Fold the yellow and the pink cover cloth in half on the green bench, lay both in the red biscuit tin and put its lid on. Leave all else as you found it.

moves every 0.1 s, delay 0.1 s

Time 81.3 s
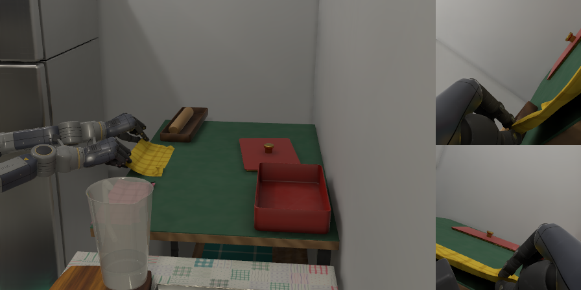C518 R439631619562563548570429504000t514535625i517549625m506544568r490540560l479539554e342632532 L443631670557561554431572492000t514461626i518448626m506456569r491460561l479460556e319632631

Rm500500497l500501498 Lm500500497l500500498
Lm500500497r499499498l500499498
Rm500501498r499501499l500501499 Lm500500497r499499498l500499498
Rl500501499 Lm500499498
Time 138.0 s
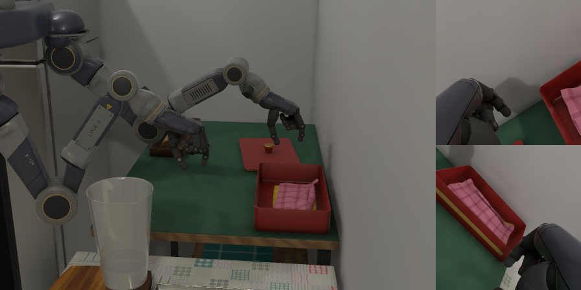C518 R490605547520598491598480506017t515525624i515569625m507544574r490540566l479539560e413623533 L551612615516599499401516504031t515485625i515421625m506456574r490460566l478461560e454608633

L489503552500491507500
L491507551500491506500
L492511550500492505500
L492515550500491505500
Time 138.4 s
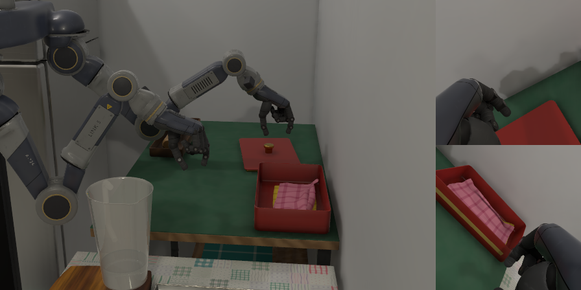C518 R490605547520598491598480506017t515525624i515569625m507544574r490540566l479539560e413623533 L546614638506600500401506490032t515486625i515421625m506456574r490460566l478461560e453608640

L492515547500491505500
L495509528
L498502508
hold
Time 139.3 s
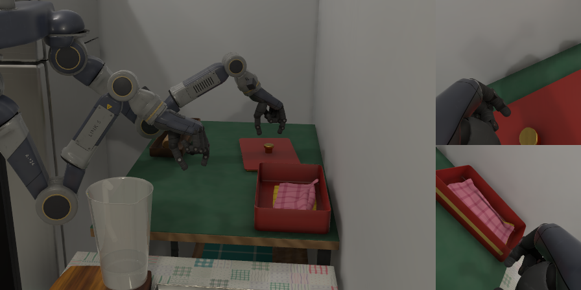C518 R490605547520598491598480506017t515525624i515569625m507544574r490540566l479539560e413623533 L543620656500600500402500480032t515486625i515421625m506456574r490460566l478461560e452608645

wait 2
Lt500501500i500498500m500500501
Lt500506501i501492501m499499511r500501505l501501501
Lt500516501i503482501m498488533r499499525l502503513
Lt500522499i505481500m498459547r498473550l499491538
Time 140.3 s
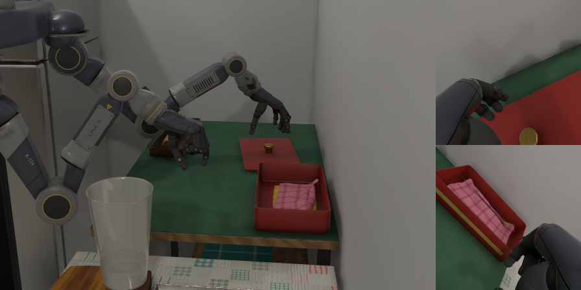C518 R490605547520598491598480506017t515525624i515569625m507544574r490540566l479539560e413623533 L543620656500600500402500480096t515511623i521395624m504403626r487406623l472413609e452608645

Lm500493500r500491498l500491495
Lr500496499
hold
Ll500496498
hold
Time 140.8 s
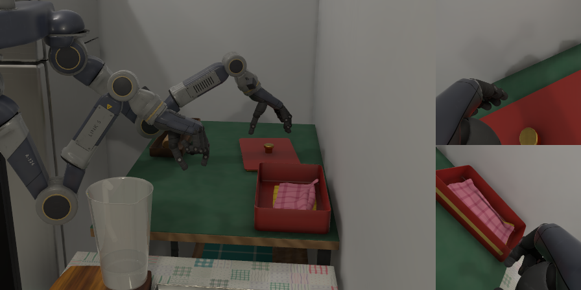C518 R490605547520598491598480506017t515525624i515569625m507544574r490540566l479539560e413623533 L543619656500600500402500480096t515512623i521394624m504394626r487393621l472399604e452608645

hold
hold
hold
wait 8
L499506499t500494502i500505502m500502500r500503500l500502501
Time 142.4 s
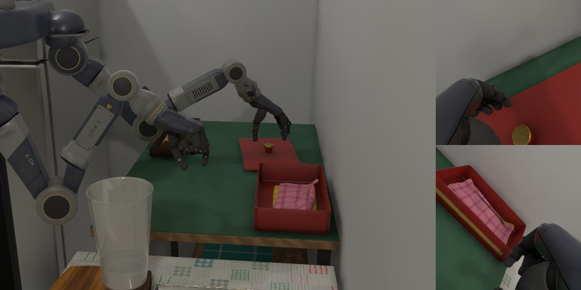C518 R490605547520598491598480506017t515525624i515569625m507544574r490540566l479539560e413623533 L543625656500600500402500480075t515496625i521409626m504404625r487404621l472403606e450610645

L499513499t500487500i500511500m500512500r500512500l500512503
L498511499t500494500i500512500m500512500r500512500l500513502
L498510499t500497500i500505500m500510500r500505500l501512501
L499506500t500498500i500504500m500505500r500505500l500504500
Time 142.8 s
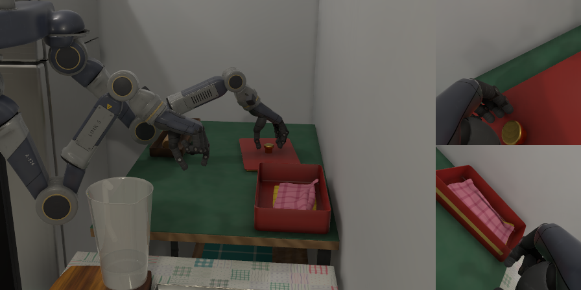C518 R490605547520598491598480506017t515525624i515569625m507544574r490540566l479539560e413623533 L543632656499600500402499480052t515486625i521421625m504418625r488419621l472417609e448613644

Lm500504500r500504500l500503500
Lt500497500
Li500502500
Lt500498500i500503500m500503500r500503500l500503500
Lt500495500i500505500m500505500r500505500l500505500
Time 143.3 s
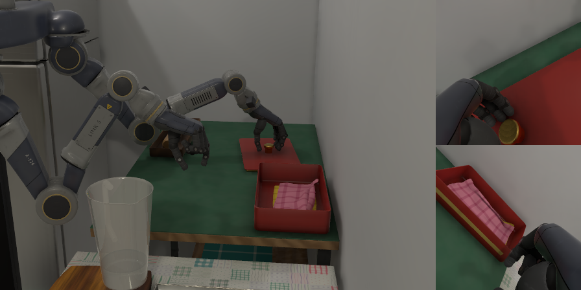C518 R490605547520598491598480506017t515525624i515569625m507544574r490540566l479539560e413623533 L543633656500600500402500480045t515484625i521424625m504424625r488423622l472421609e447613644

Li500505500m500505500r500505500l500505500
Lt500495500i500505500m500505500r500505500l500505500
Lt500495500i500505500m500505500r500505500l500505500
Lt500495500i500505500m500505500r500505500l500505500
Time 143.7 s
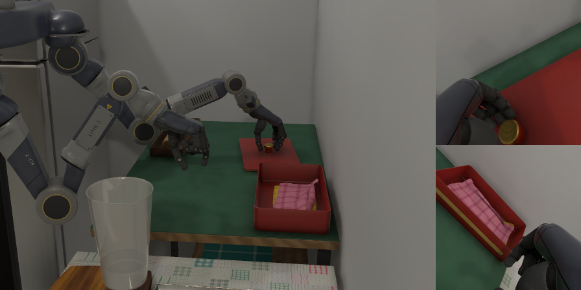C518 R490605547520598491598480506017t515525624i515569625m507544574r490540566l479539560e413623533 L543633656500600500402500480035t515479625i521429625m504429625r488429622l472427609e447613644

Lt500495500i500505500m500505500r500505500l500505500
Lt500495500i500506500m500505500r500505500l500505500
Lt500499500i500506500m500505500r500505500l500505500
Li500501500m500505500r500505500l501505500
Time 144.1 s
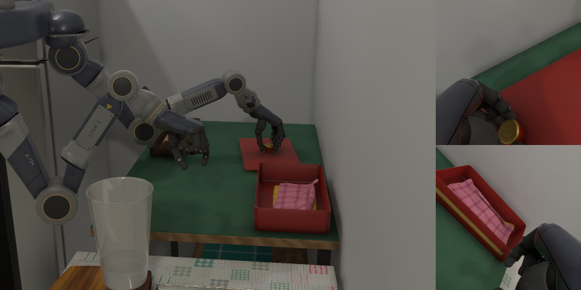C518 R490605547520598491598480506017t515525624i515569625m507544574r490540566l479539560e413623533 L543633656500600500402500480024t515475625i521435626m504435625r488435622l472433609e447613644

Lt500497499i500503499m500501499r500506500l501506500
Lt501490498i500505498r500505500l500505500
Lt501485497i500508498m500501499
L499498499t501483496i500509498m500503499
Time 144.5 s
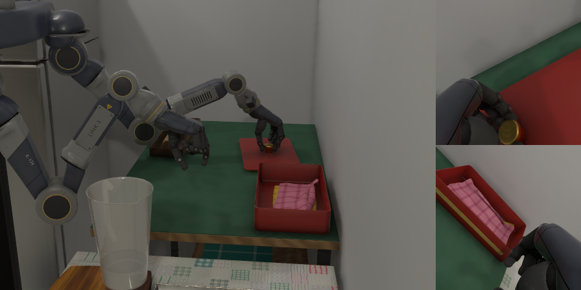C518 R490605547520598491598480506017t515525624i515569625m507544574r490540566l479539560e413623533 L543633656499600500402499480022t515474625i521437626m504437625r488442622l473440609e447613644

Lm500504499
Li499511496m500505498r500501500l500501500
hold
Li499511497
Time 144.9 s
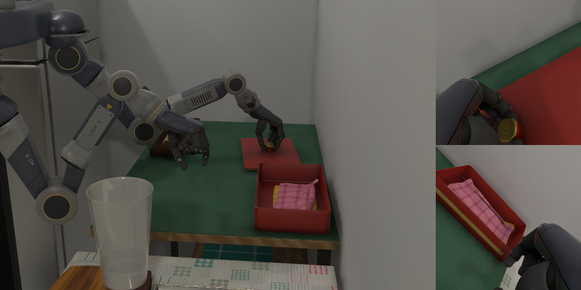C518 R490605547520598491598480506017t515525624i515569625m507544574r490540566l479539560e413623533 L543633656499600500402500480018t515470624i522437626m504438625r488443622l472441609e447613644

hold
Lt500496501i500501500m500503500
Lt499498501
hold
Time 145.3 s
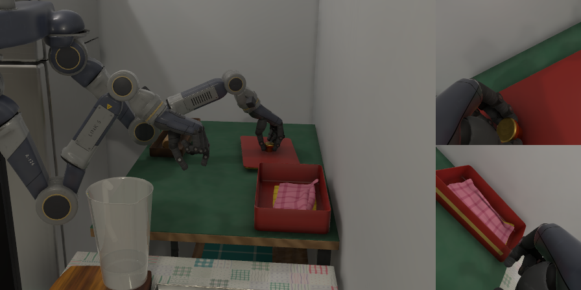C518 R490605547520598491598480506017t515525624i515569625m507544574r490540566l479539560e413623533 L543633656500600500402500480017t514470624i521438626m504439625r488444622l472442609e447613644

Lt500496500m500503500
Li500501500
Lt500496500
Lm500503500
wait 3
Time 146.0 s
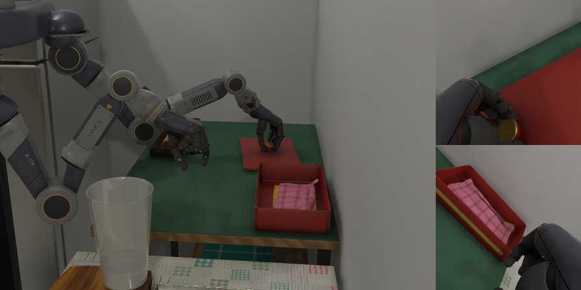C518 R490605547520598491598480506017t515525624i515569625m507544574r490540566l479539560e413623533 L543633656500600500402500480020t514473626i522436626m504439627r488444622l472442609e447613644

L499487499
L500477498
L501472496
L501473493
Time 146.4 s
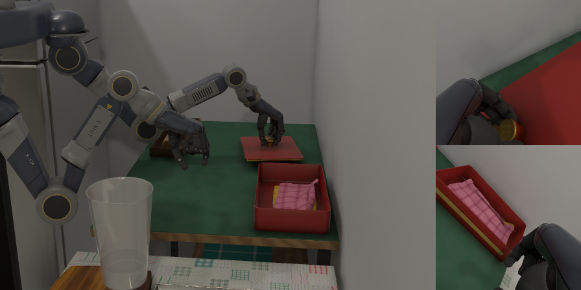C518 R490605547520598491598480506017t515525624i515569625m507544574r490540566l479539560e413623533 L543627655500600500402500480020t514472626i522436626m503439627r488444622l472442609e449612644

L501474486
L502477479
L502479471500501500500i500501500
L502480465
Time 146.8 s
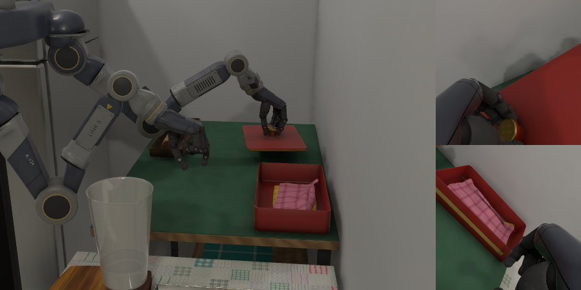C518 R490605547520598491598480506017t515525624i515569625m507544574r490540566l479539560e413623533 L545616648500600500402500480020t514472626i522436626m503439627r488444622l472442609e453607643

L502483460500501500500
L502485456
L501488454500501500500
L500489453
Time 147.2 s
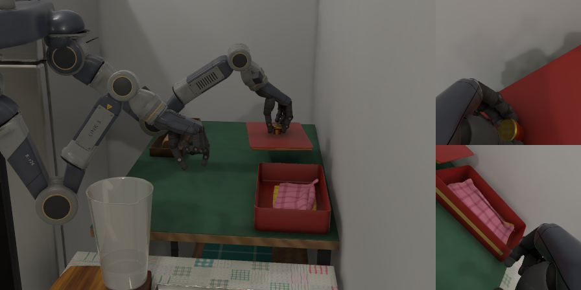C518 R490605547520598491598480506017t515525624i515569625m507544574r490540566l479539560e413623533 L546610630500600500402500481020t514472626i522436626m503439627r488444622l472442609e457604636

L499491453
L498493454
L498496456e505491483
L498496459
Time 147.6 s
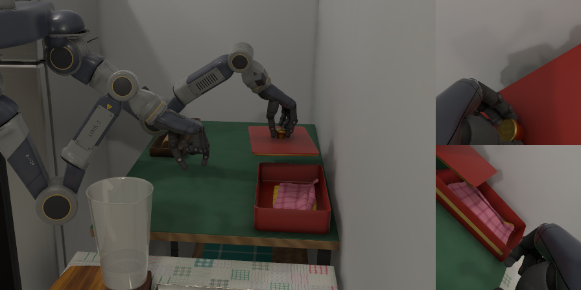C518 R490605547520598491598480506017t515525624i515569625m507544574r490540566l479539560e413623533 L547607610499600500402499482020t514472626i522436626m503439627r488444622l472442609e460600627

L498498475500501500500
L498498492
hold
hold
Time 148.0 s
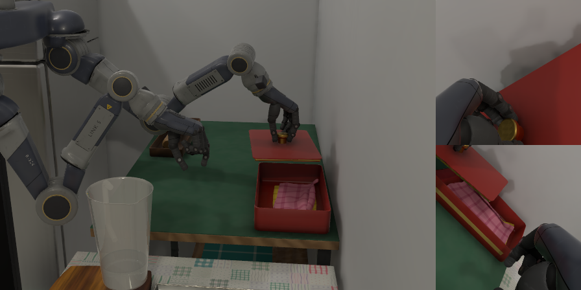C518 R490605547520598491598480506017t515525624i515569625m507544574r490540566l479539560e413623533 L546606601499600500402499483020t514472626i522436626m503439627r488444622l472442609e461598623

hold
hold
L499499501
hold
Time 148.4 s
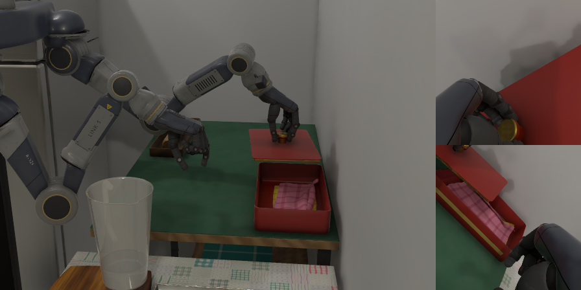C518 R490605547520598491598480506017t515525624i515569625m507544574r490540566l479539560e413623533 L546606601499600500402499483020t514472626i522436626m503439627r488444622l472442609e461598623

hold
hold
L499499481500501500500
L498499462501502500500
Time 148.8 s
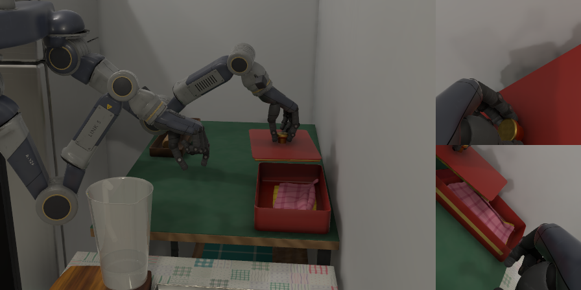C518 R490605547520598491598480506017t515525624i515569625m507544574r490540566l479539560e413623533 L546607601499600500402499483020t514472626i522436626m503439627r488444622l472442609e461598623

L498499453502503500500
L499500454502503500500
L498501455502503500500
L498502456501503500500
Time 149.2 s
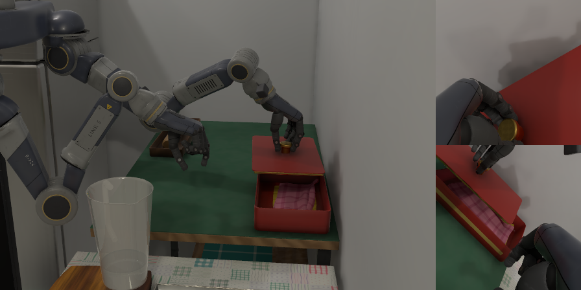C518 R490605547520598491598480506017t515525624i515569625m507544574r490540566l479539560e413623533 L547607580499600503401499487020t514472626i522436626m503439627r488444622l472442609e462593614

L498505457501503500500
L498510461501502500500
L498517476501501500500
L499521492500501500500
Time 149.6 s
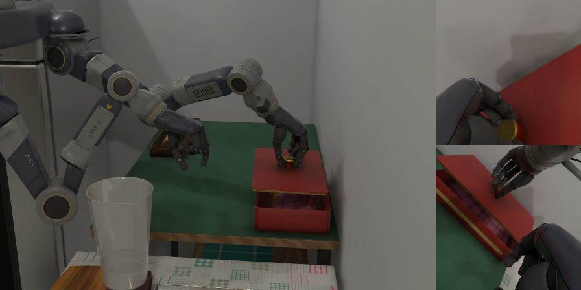C518 R490605547520598491598480506017t515525624i515569625m507544574r490540566l479539560e413623533 L546611563498600505400498491020t514472626i522436626m503439627r488444622l472442609e462586604

L499518500
L499510501
L501504503
L503501504
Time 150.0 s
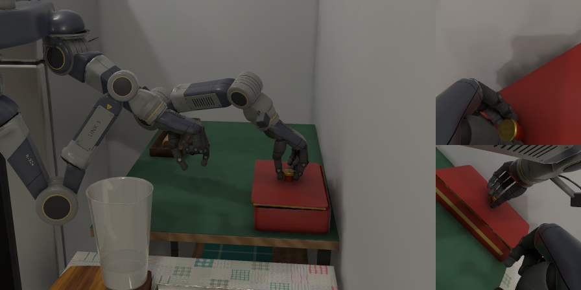C518 R490605547520598491598480506017t515525624i515569625m507544574r490540566l479539560e413623533 L547618562498600505400498491020t514472626i522436626m503439627r488444622l472442609e461588603

L505500505
L505500506500500499500
L502501504
L500502502501500499500
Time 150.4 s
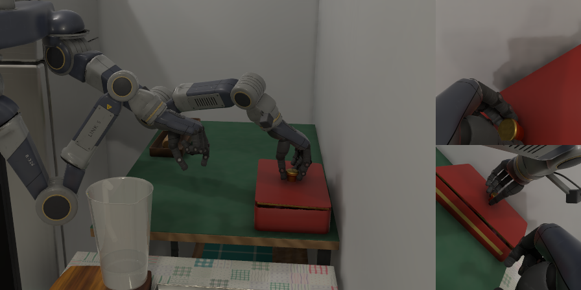C518 R490605547520598491598480506017t515525624i515569625m507544574r490540566l479539560e413623533 L549619564499600505400499491019t514472626i522436626m504440627r488444622l472442609e461587604

L499503501501500498500
L498503501
Lm500503499
L499500501
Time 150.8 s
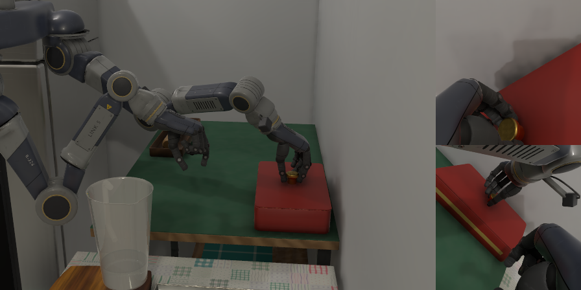C518 R490605547520598491598480506017t515525624i515569625m507544574r490540566l479539560e413623533 L549620564500600506400501491019t514472626i522436626m504440627r488444622l472442609e461589604

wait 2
Lt500497499i500501500
Lt500499500m500501500
Lt500501500i500499500m500499500r500499500l500499500
Lt500502500i500497500m500497500r500497500l500497500
Lt500503500i500496500m500496500r500496500l500496500
Lt500504500i500495500m500495500r500495500l500495500
Lt500508498i500490499m500489499r500491500l500488500
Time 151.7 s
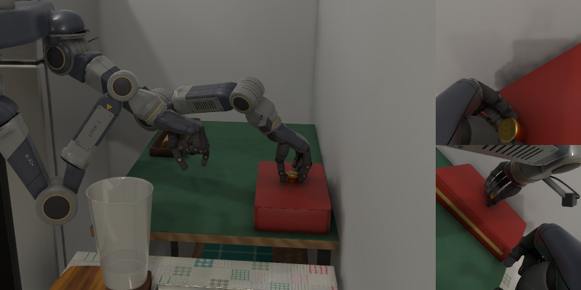C518 R490605547520598491598480506017t515525624i515569625m507544574r490540566l479539560e413623533 L549620564500600506400501491025t514475626i522433626m503438627r488441622l472439609e461589604

Lt500513498i499484499m501487499r500486500l499485501
Lt501510498i499489499m501486499r500483500l500487500
Lt501505499i499496499r500489500l501489499
Lr500493500l501494499
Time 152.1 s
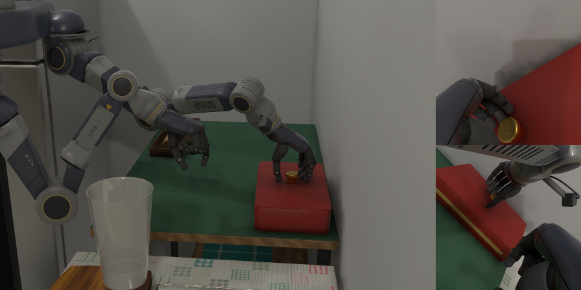C518 R490605547520598491598480506017t515525624i515569625m507544574r490540566l479539560e413623533 L549620564500600506400501491051t515486624i521419625m504423625r488424622l471423610e461589604

Li500502500
hold
hold
L499496500
L499485500
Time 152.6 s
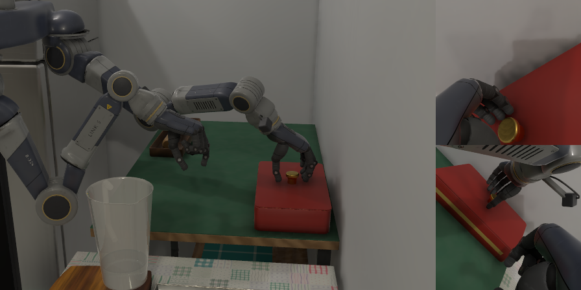C518 R490605547520598491598480506017t515525624i515569625m507544574r490540566l479539560e413623533 L549620564500600506400501491051t515486624i521421625m504421625r488420622l472419609e461589604

L498475501
L496472506500499499500
L492476514500499498500
L488483523499499496500
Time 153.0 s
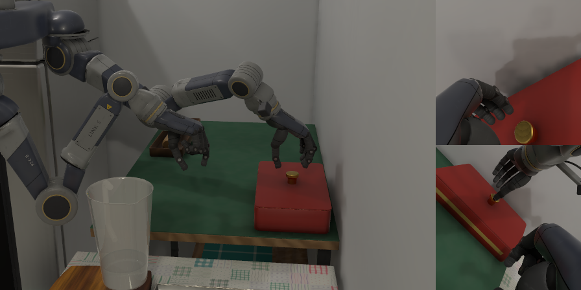C518 R490605547520598491598480506017t515525624i515569625m507544574r490540566l479539560e413623533 L548610566501600506400502490051t515486624i521421625m504421625r488420622l472419609e462587604

L484490531499498494500
L481494536499497493500
L479496538499497493500
L479498540499498493500e484531528
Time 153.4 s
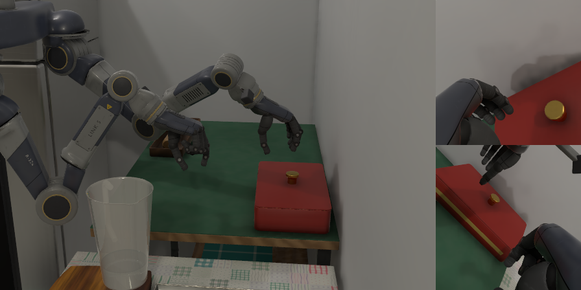C518 R490605547520598491598480506017t515525624i515569625m507544574r490540566l479539560e413623533 L541606579511599504402512487051t515486624i521421625m504421625r488420622l472418609e458599613

L480499538499498493500e483527526
L487499524
L495500508500499499500
hold
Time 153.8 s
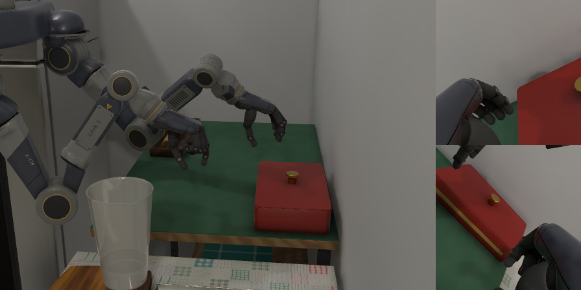C518 R490605547520598491598480506017t515525624i515569625m507544574r490540566l479539560e413623533 L535605592519598503403519484051t515486624i521421625m504421625r488420622l472419609e451610623

hold
L499499499
hold
hold
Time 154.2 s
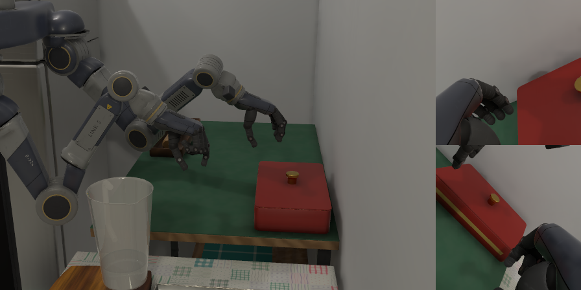C518 R490605547520598491598480506017t515525624i515569625m507544574r490540566l479539560e413623533 L535606592519598503403519484051t515486624i521421625m504421625r488420622l472418609e451610623

hold
hold
hold
hold
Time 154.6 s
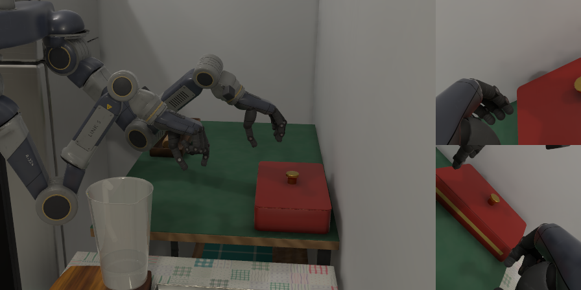C518 R490605547520598491598480506017t515525624i515569625m507544574r490540566l479539560e413623533 L535606592519598503403519484051t515486624i521421625m504421625r488420622l472418609e451610623

hold
hold
hold
hold
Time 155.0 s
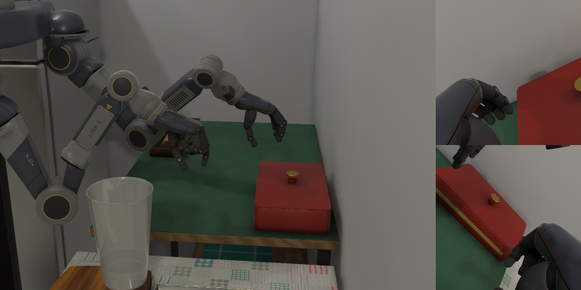C518 R490605547520598491598480506017t515525624i515569625m507544574r490540566l479539560e413623533 L535606592519598503403519484051t515486624i521421625m504421625r488420622l472419609e451610623

done
